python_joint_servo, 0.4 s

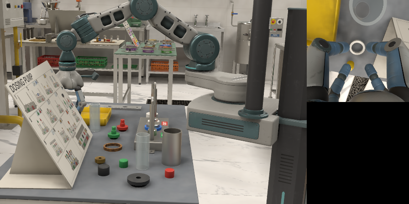R joints 18 -60 50 72 0 58 -47, 578 275 66, 0 0 -100, 2 100 0, 53, tips 0 -36 158, 36 0 158, 0 36 157, -36 0 157. Torso joints 594. Base. Camera -407 1343 463, 49 -84 -24, -86 -51 3
arm.servo_j([0.306, -1.041, 0.864, 1.264, 0.001, 1.015, -0.818])
arm.gripper.move(0.053)
arm.move_thumb(0.000, -0.036, 0.158)
arm.move_index(0.036, 0.000, 0.158)
arm.move_middle(0.000, 0.036, 0.157)
arm.move_ring(-0.036, 0.000, 0.157)
torso.move(0.594)
base.move(0.000, 0.000, 0.000)

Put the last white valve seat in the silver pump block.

arm.servo_j([0.319, -1.054, 0.942, 1.262, 0.006, 0.936, -0.825])
arm.move_middle(0.000, 0.036, 0.158)
arm.move_ring(-0.037, 0.000, 0.158)
